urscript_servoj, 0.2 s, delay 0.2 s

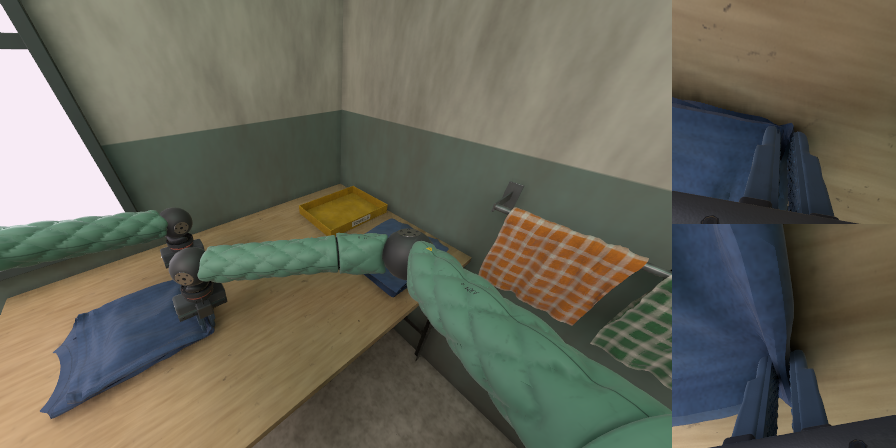R joints 74 -12 -95 91 77 -82 57, 479 421 21, -8 8 -99, 72 -69 -12, 11. L joints 90 78 -109 107 82 -78 77, 635 579 20, -9 8 -99, 72 -69 -12, 8. Torso joints 657. Base. Head 8 35. Camera 148 20 633, 81 11 -58, 14 -99 0
servoj([1.2912, -0.2070, -1.6653, 1.5817, 1.3506, -1.4370, 0.9962]) # right
rq_move(231) # right
servoj([1.5669, 1.3573, -1.8999, 1.8706, 1.4340, -1.3657, 1.3486]) # left
rq_move(237) # left
set_torso([0.657])
set_base([0.000, 0.000, 0.0000])
set_head([0.1377, 0.6105])

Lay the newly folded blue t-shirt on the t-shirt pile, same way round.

servoj([1.2880, -0.2069, -1.6723, 1.5838, 1.3444, -1.4338, 1.0011]) # right
rq_move(242) # right
servoj([1.5695, 1.3565, -1.9096, 1.8724, 1.4296, -1.3578, 1.3519]) # left
rq_move(245) # left
set_torso([0.690])
set_base([0.000, 0.000, 0.0002])
